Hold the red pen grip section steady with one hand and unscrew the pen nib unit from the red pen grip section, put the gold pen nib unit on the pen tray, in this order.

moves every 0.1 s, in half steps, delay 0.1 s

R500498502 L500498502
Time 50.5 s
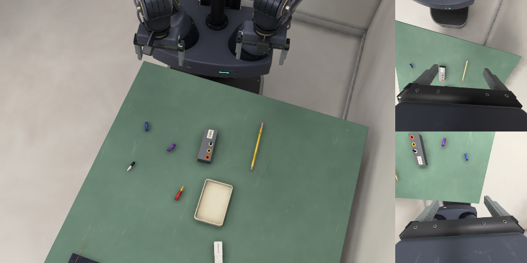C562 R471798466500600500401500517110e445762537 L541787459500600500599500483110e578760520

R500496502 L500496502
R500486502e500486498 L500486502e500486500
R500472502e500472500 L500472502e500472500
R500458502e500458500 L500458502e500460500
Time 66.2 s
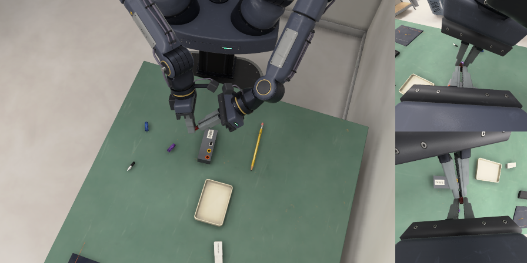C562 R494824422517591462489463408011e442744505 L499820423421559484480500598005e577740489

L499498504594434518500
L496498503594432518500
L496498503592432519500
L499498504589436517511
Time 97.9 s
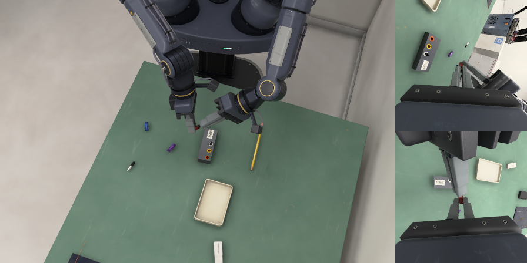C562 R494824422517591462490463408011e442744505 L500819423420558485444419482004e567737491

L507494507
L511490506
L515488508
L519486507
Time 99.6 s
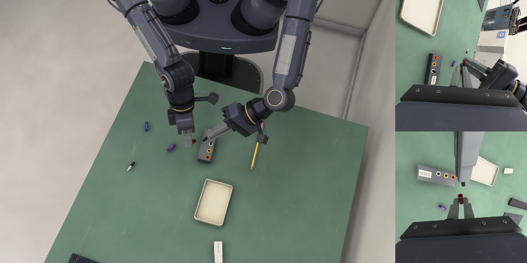C562 R490826407509592462519461410011e447754495 L506819410422560483438423513004e568743484

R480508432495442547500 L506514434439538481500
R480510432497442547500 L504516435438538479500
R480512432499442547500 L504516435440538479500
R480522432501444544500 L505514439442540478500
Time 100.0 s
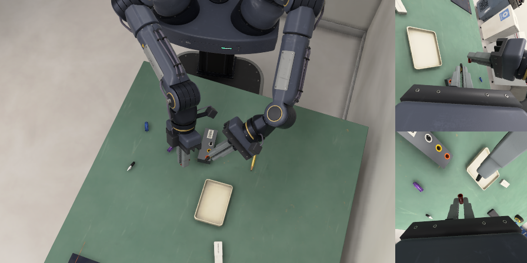C562 R486829393495592460564472428011e457766486 L507823396425562478439447559004e567751477

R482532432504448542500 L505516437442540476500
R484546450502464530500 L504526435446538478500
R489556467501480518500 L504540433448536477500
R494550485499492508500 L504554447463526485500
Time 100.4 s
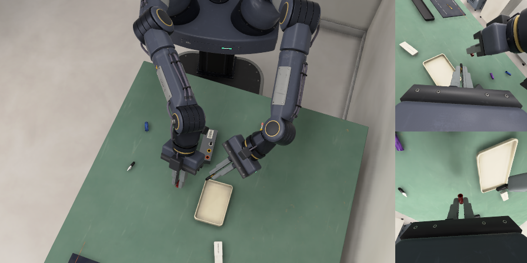C562 R483836381485590460587493452011e469783479 L508828382428564474455486588004e564763469

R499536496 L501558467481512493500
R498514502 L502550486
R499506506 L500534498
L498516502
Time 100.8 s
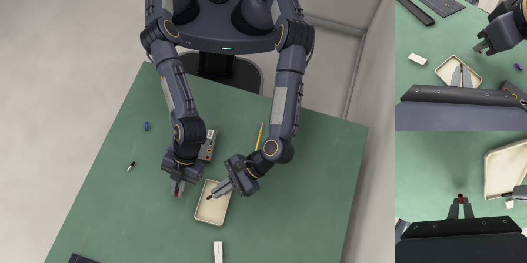C562 R482843379483590459589495454011e470786479 L508839376429564472463500593004e564773465

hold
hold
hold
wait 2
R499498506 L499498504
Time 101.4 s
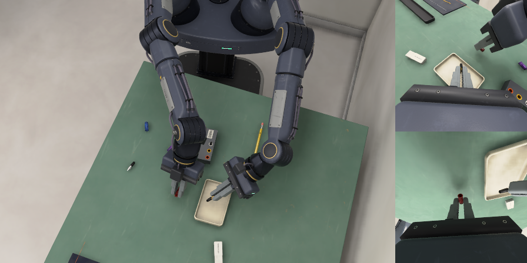C562 R482843379484590459588495454011e470786479 L508840376429564472462499593004e564773465

hold
hold
hold
R499508504 L498504502
R499518504 L498512502
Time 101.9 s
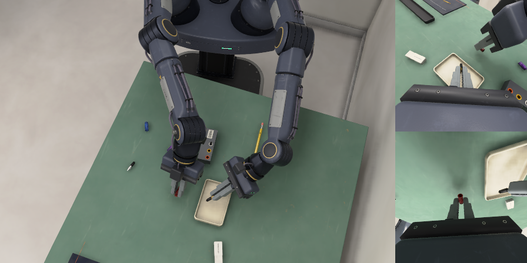C562 R482843379484590459588495454011e469786479 L508840376429564472462499593004e564773465

R499524504 L500518502
R499522504 L501520504
R499518504 L501516504
R499514504 L501514504
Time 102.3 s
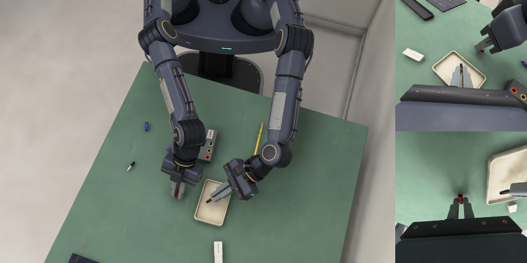C562 R482848380484590459588495454011e469787478 L508844376429564472462499593004e564775464

R499508504 L503510504
R499502504500500500510 L503508504500500500520
R499498504500500500509 L503504504
hold
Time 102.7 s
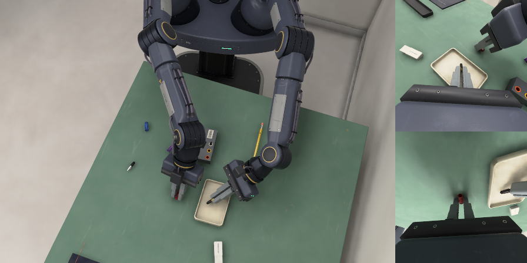C562 R482850380483590459588495454013e469788478 L509846376429564472462499593005e564776464

hold
hold
hold
hold
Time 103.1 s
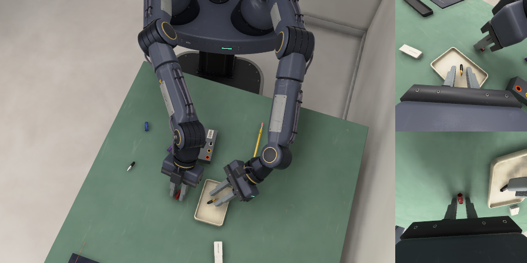C562 R482850380484590460588495454020e469788478 L509846376429564472462499593024e564776464

hold
hold
R500484502 L505486505
R499468504500500500510 L513472508498500500512
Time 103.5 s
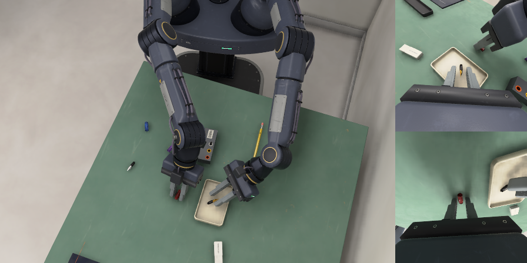C562 R482849380484590460588495454020e469788478 L509846376429564472462499593024e565776464

R496446511 L524450513
R491430520498500498520 L533434517500500498516
R481418537 L543416520
R473416550500500500500e440416529 L548412523
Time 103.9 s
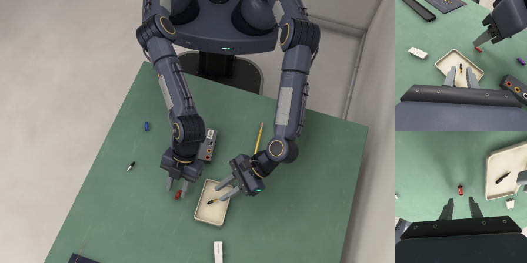C562 R481838381484590459588494454040e464776481 L514836379429565471462500593037e569766468

R470424555 L548416521
R473440550 L539430520
R478460540 L528450514
R486474526 L518468510
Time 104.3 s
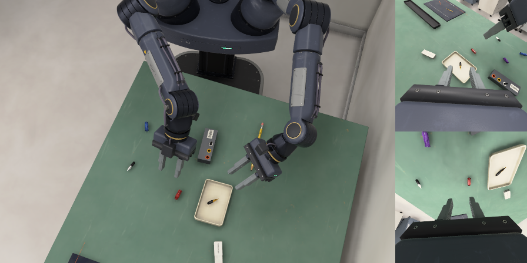C562 R476824391484590459589495454040e453762488 L523820382429565471462500593040e573756474

R492488515 L509484505
L503492504
hold
R500498502
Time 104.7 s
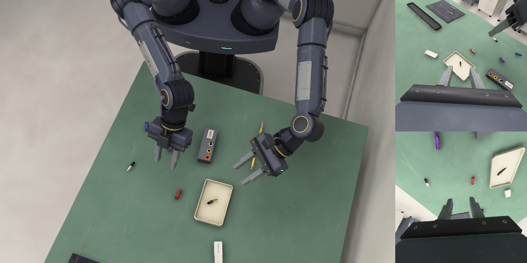C562 R474822394484590459588495454040e452760490 L525818383430565471462500593040e574755475

hold
hold
hold
hold
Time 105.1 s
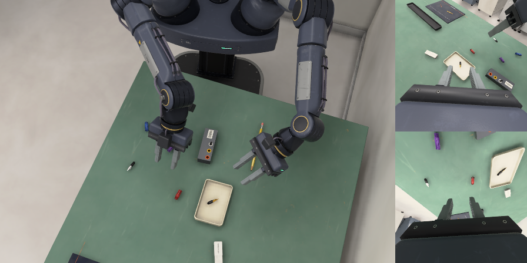C562 R475822394484590459588495454040e452760489 L525818383429565471462500593040e574755475

hold
hold
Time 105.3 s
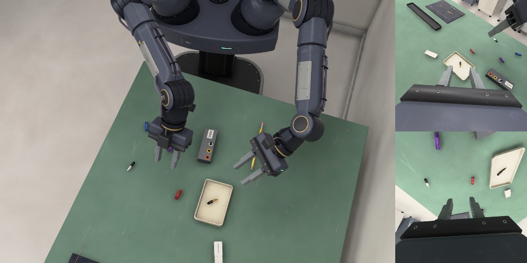C562 R475822394484590459588495454040e452760489 L525818383429565471462500593040e574755475

R498498502
done
